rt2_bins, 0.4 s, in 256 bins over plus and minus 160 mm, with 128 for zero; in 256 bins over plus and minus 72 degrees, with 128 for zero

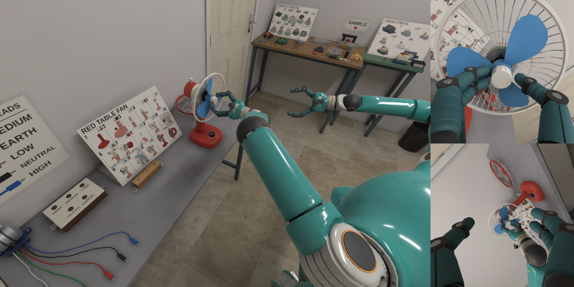R 606 -228 261, 77 58 -28, -55 38 -74, 90, tips 0 -54 145, 12 53 146, -12 53 147. L 768 97 273, 91 41 1, 31 -69 66, 39, tips 0 28 145, 12 -28 146, -12 -28 146. Base. Camera 84 492 796, 60 -35 -71, -48 -88 2

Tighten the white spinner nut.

0 128 128 128 128 128 128 73 128 128 128 128 128 128 128 128 128 128 129 128 44 95 142 173 128 129 128 128 128 128 128 128 129 128 128 128
